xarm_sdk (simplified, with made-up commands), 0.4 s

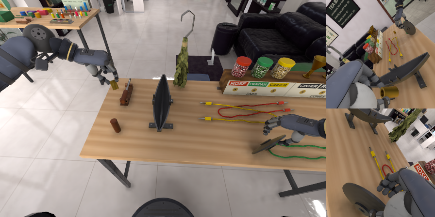R 383 -421 114, 3 3 -100, 78 62 4, 39, tips 16 21 125, 21 74 125, 4 74 125, -12 75 122, -28 76 110. L 540 201 255, 8 -27 -96, -14 95 -28, 9, tips 15 -29 124, 16 -62 125, 7 -45 63, -10 -43 56, -22 -42 51. Base. Camera 127 1 589, 64 1 -77, 1 -100 0
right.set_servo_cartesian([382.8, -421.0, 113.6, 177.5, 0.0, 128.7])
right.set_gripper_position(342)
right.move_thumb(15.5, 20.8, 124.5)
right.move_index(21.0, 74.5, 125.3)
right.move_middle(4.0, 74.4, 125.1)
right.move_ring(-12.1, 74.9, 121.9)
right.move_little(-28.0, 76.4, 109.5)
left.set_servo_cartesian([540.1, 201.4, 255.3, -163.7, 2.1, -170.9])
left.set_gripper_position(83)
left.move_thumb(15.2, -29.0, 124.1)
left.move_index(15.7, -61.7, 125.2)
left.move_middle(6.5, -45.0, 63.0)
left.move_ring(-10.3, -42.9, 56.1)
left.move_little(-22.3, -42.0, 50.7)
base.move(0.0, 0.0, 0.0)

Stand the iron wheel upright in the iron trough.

right.set_servo_cartesian([384.1, -421.7, 112.1, 177.6, -0.1, 125.4])
right.set_gripper_position(300)
right.move_thumb(14.6, 20.9, 124.5)
right.move_index(21.0, 69.5, 125.3)
right.move_middle(4.0, 69.4, 125.1)
right.move_ring(-12.1, 67.9, 121.9)
right.move_little(-28.0, 72.4, 109.5)
left.set_servo_cartesian([540.1, 201.5, 255.3, -163.7, 2.1, -170.9])
left.set_gripper_position(0)
left.move_thumb(17.2, -47.0, 118.2)
left.move_index(18.3, -44.0, 118.9)
left.move_middle(6.5, -45.0, 62.9)
left.move_ring(-10.6, -42.3, 55.9)
left.move_little(-21.9, -42.1, 50.7)
